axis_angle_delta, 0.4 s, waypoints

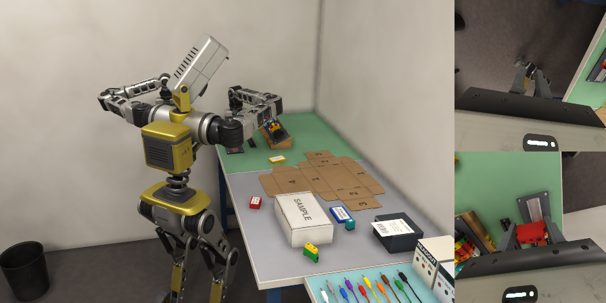R 473 5 106, -1 0 -100, -63 78 0, 55. L 310 304 174, 0 0 -100, 55 -84 0, 21. Base. Camera -1124 -938 896, 76 48 -44, 52 -86 -4

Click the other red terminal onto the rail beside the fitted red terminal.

right position: 1.0 2.5 -1.3; rotation: 0.07 -0.80 0.60 0.9; gripper: 4.5
left position: 0.0 0.0 0.0; rotation: -1.00 0.04 -0.01 0.1
base: 0.0 0.0 0.0
